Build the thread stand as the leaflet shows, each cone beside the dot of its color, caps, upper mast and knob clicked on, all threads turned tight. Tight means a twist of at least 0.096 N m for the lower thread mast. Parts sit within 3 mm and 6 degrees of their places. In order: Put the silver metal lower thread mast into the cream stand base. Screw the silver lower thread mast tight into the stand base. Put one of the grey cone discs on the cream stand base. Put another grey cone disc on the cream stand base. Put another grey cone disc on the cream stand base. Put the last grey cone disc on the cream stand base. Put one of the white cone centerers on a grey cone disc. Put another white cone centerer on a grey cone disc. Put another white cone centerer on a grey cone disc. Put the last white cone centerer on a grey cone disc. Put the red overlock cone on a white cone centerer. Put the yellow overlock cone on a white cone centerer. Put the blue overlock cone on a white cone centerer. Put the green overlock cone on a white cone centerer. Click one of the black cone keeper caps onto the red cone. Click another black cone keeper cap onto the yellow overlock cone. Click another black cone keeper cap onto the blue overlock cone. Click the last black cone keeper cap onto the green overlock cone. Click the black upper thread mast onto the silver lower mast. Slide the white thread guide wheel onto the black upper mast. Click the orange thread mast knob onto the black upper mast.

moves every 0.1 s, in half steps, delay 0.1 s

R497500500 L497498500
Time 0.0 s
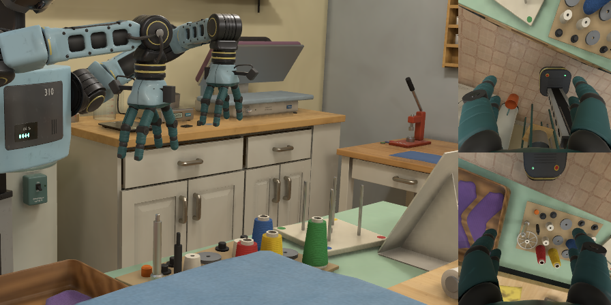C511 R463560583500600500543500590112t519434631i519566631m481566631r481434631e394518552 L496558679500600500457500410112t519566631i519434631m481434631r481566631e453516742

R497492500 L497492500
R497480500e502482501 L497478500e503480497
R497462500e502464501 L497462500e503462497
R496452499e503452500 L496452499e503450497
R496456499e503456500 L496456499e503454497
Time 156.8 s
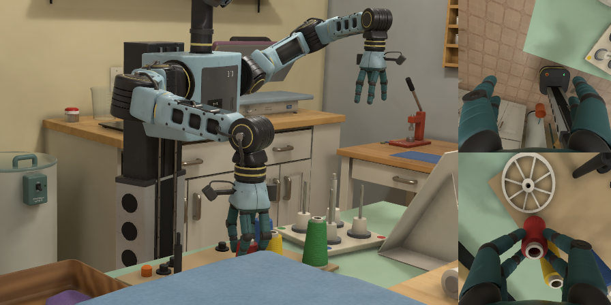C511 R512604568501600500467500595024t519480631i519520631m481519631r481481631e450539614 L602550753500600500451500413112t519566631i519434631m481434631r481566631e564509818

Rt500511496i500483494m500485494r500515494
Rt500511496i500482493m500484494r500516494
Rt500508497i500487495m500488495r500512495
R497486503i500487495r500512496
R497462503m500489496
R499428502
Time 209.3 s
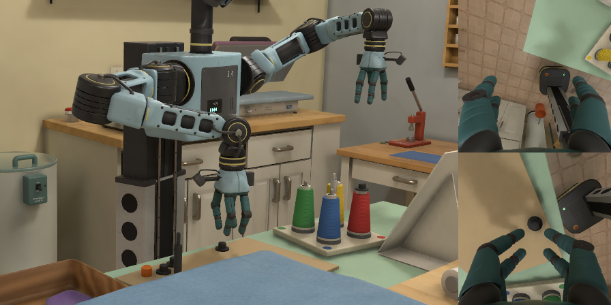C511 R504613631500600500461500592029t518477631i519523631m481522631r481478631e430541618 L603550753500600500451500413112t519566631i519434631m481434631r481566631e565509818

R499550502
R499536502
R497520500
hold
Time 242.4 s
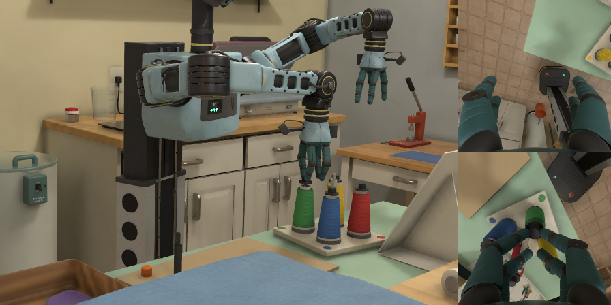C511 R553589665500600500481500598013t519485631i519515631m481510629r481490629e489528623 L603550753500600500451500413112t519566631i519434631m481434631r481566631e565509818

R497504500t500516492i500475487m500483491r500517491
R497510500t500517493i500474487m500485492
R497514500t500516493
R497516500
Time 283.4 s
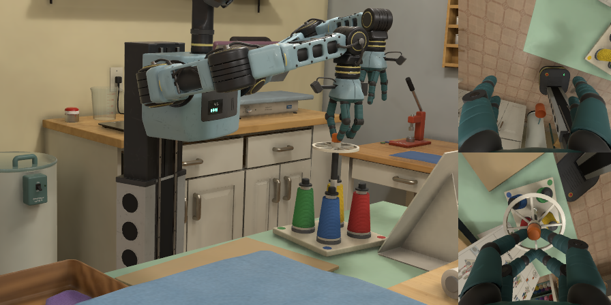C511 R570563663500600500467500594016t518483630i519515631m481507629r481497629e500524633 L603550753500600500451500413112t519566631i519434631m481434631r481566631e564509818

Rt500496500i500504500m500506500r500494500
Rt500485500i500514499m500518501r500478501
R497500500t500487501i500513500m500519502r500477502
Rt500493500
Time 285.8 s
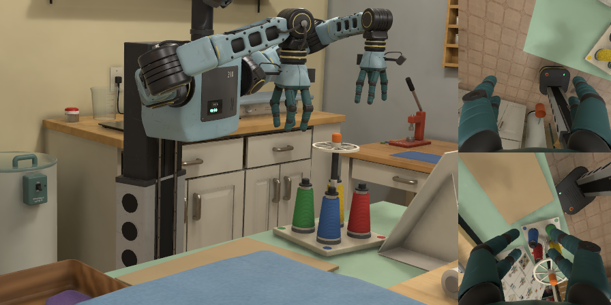C511 R535554637500600500467500594045t518470631i519531631m481530631r481470631e466524616 L603550753500600500451500413112t519566631i519434631m481434631r481566631e565509818

hold
hold
hold
hold
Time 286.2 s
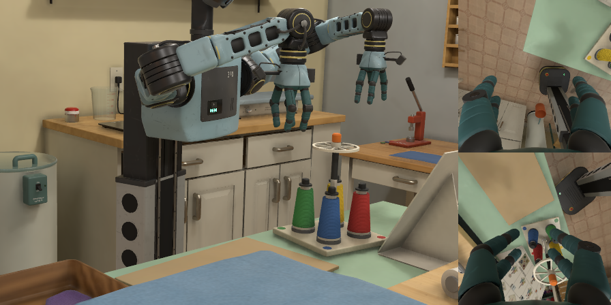C511 R535554637500600500467500594045t518470631i519531631m481530631r481470631e466524616 L603550753500600500451500413112t519566631i519434631m481434631r481566631e565509818

hold
hold
hold
hold
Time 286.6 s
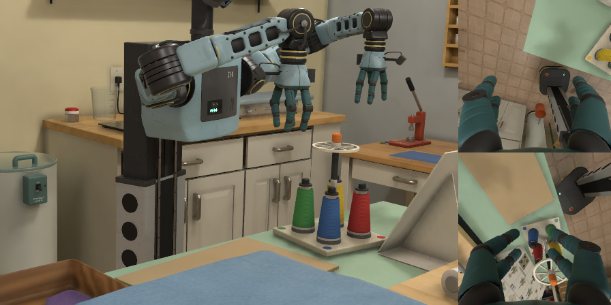C511 R535554637500600500467500594045t518470631i519531631m481530631r481470631e466524616 L603550753500600500451500413112t519566631i519434631m481434631r481566631e565509818

done
